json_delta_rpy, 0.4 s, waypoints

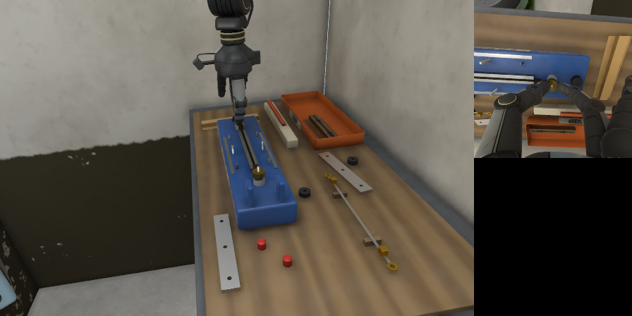R 754 117 117, 0 0 -100, 58 81 0, 12, tips 0 -19 176, 30 124 157, 0 17 178, -30 124 157. Camera 195 -492 455, 57 65 -50, 72 -69 -7

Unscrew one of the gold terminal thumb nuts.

{"arm": {"position": {"x": -1.0, "y": -0.3, "z": -3.2}, "rotation": {"roll": 0.0, "pitch": -0.2, "yaw": 46.0}, "grip": 0.09, "thumb": {"thumb_x": 0.0, "thumb_y": -1.1, "thumb_z": 0.8}, "index": {"index_x": 0.0, "index_y": 0.2, "index_z": -0.2}, "middle": {"middle_x": 0.0, "middle_y": -0.3, "middle_z": 0.5}}}
